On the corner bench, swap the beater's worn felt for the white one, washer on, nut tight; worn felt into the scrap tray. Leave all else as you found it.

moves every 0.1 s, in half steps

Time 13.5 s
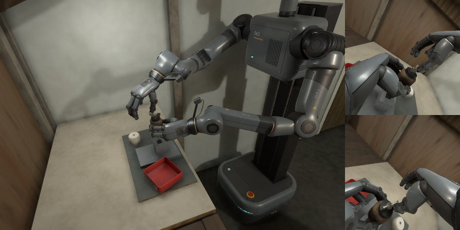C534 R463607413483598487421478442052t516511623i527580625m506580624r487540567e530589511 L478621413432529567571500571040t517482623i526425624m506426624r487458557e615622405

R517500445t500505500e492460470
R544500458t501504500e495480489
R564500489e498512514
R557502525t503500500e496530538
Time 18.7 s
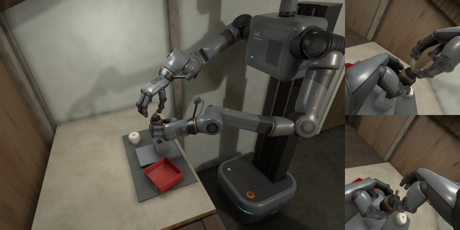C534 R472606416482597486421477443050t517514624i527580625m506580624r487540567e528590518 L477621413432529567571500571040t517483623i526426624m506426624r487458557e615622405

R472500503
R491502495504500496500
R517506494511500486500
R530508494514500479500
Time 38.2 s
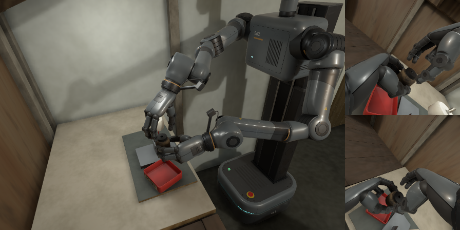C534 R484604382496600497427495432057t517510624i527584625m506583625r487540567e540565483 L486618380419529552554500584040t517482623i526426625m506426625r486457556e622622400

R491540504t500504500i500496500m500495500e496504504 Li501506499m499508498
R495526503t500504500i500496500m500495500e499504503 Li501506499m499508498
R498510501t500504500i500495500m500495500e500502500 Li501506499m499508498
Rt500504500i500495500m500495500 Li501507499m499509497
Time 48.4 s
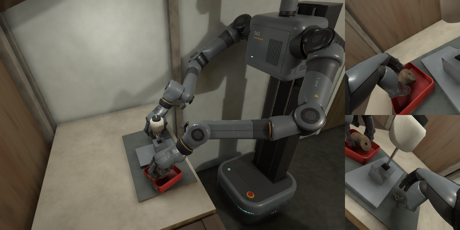C534 R472650437497600499412497452035t517520624i526572625m506573625r487540567e531598533 L480651380477597509589517542041t517483624i526425625m506425624r486457556e603602385

R499528503499474498500t500505500i499493500m500495500 Lt500501500i500499500m500498500
R498528501500484500500t500504500i499494500m500495500 Lt500501500i500498500m500498500
R500526500500492500500t500505500i499493500m500495500 Lt500502500i500498500m500498500
R502520499t500505500i499493500m500495500 Lt500507500i501492500m500492500r500501503
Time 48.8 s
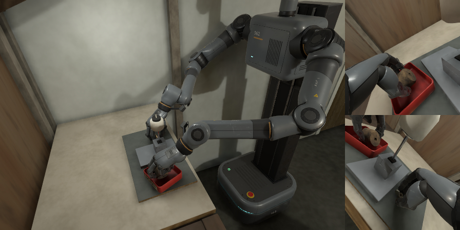C534 R472656438498600498419497441024t517525624i525565625m506567625r487540567e531599535 L480651380477597509589517542047t517486624i526422625m506423625r486457556e603602385

R500510500t500505500i499493500m500495500 Lt500510500i501489500m500488500r500503506
Rt500505500i499493500m500495500 L501490502t500507500i501492500m500491500r500502507
Rt500506500i499493500m500495500 L501468502t500503500i500497500m500497500r500502506
R498504501t500507499i499493499m500495500 L499448498504500503500r500500505e505480479
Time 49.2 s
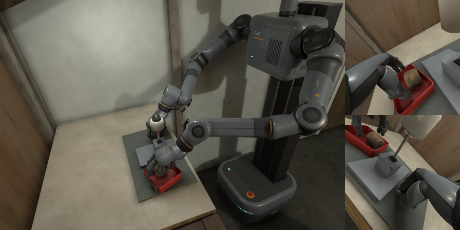C534 R472657438498600498419497441013t516528625i524555626m506560625r487540567e531599534 L480646380476597509589518542065t516494624i527413625m506412625r487460564e603601385

Rt500509499m500495500 L500442496515498508500t500499500r500500503
Rt500505499m500494500 L502446499526496512500r500500502
Rm500494500 L504452504532494515500
Rt501508498i500497499m500498499 L504456509533492517500
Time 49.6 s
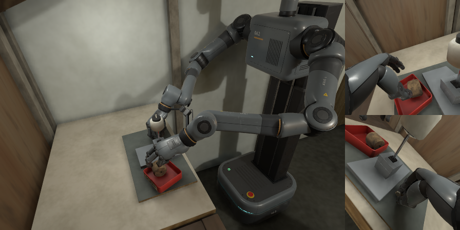C534 R472657438498600498419497441008t516529625i524553625m506555626r487540567e531599534 L480634381466591526586518549064t517494624i527413625m506413625r487460567e607599381

R498504501t502516496i499493498m500496497r500500498 L508468516533492517500
Rt503524492i499490496m500493495r500500497 L508474521533492517500
Rt503525491i499489495m500491495 L510480524535492516500
R499496498501502502500t502524492r500500497 L510480529535494516500
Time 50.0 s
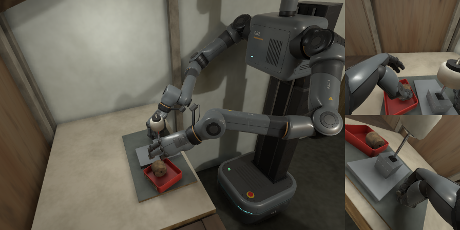C534 R472657438498600498419498441004t517533624i524552625m506556625r487540564e531599534 L482628386454576545580514558064t517494624i527413625m506413625r487460567e613604382

R498478496t502522492m500490495r500500497 L512480532533494517500
R501454493504504503500 L512480534533492517500
R503430492505508502500r500500497 L514480538533492517500
R505414491506508504500e479468490 L514480538534494519500
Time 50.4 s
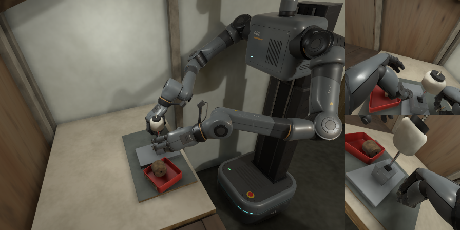C534 R472646436497600501417498444004t516533624i524552624m506556625r487540560e530597533 L484622394442556559575509565064t517494624i527413625m506413625r487460567e619611387

R504408489506508504500e479462488 L513480536534494519500
R504410489508508503500r500501498 L509482536533492517500
R503410487508508503500 L503486538532492515500
R505408487506510504500 L491496545527494514500
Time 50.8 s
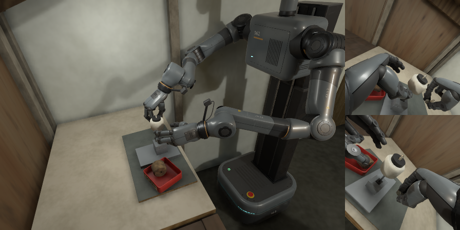C534 R472626434494600507414498450004t516533624i524552624m506556625r487541558e525589530 L486618403433533567571501571064t517494624i527413625m506413625r487460567e623619397

R505408487506510504500r500501498 L468506552
R505410482508510503500 L457516553
R506416472511510504500 L461514539
R510426462505504502500e493452450 L476510523
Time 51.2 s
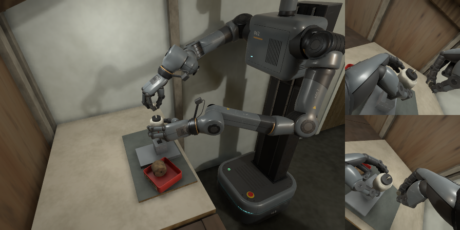C534 R473607429492599513410499456004t516533624i524552624m506556625r486542556e523580521 L478621412432529567570500571064t517494624i527413625m506413625r487460567e616623407

R509442455493492499500
R509462455485482496500 L499500503
R509480460482480495500
R507492465484482495500
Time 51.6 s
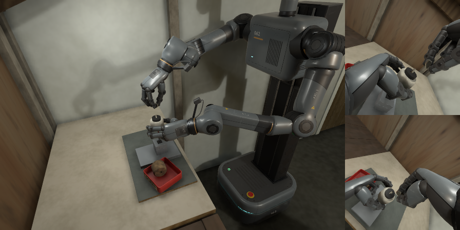C534 R475600419494600502416496446004t516533624i524552624m506556625r486542556e523576517 L477621413432529567570500571064t517494624i527413625m506413625r487460567e615623408

R504498471488486495500
R503500479492492497500 L502500499
R504500489496496500500
hold
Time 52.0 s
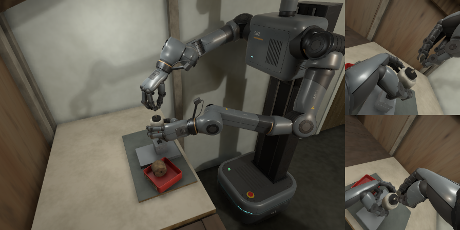C534 R476600415496600497419495441004t516533624i524552624m506556625r486542556e523577516 L477621413432529567570500571064t517494624i527413625m506413625r487460567e615623408

hold
hold
R500502500
R501506497
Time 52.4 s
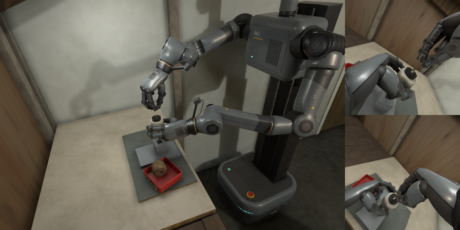C534 R476600415496600497419495442004t516533624i524552624m506556625r486542556e523577516 L477621413432529567570500571064t517494624i527413625m506413625r487460567e615623408

R501510497
R500512500
R500510500
R500510500
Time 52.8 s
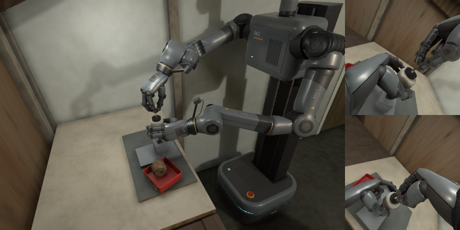C534 R476603415496600497419495442004t516533624i524552624m506556625r486542556e524578516 L477621413432529567570500571064t517494624i527413625m506413625r487460567e615623408

R500510500
R500510500
R500510500
R501508502
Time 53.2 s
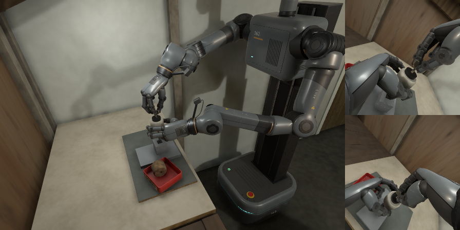C534 R476605415496600497419495442004t516533624i524552624m506556625r486542556e524579516 L477621413432529567570500571064t517494624i527413625m506413625r487460567e615623408

R501506502t502521493m500489494r500501500
R500506500
R500508500
R500500500
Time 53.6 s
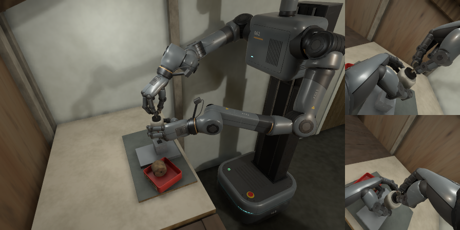C534 R476606415495600496419494442004t516532624i524551624m506556624r486543556e524580516 L477621413432529567570500571064t517494624i527413625m506413625r487460567e615623408

hold
hold
hold
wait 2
R500490500
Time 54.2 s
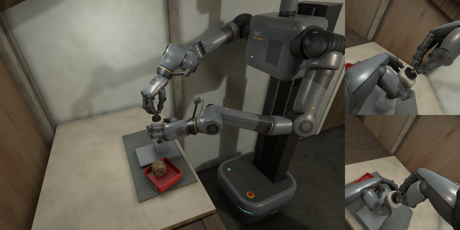C534 R476606415496600497419495441004t516532624i524551624m506556624r486543556e524579516 L477621413432529567570500571064t517494624i527413625m506413625r487460567e615623408

R502482499
R502478499
R503480501
R500486500
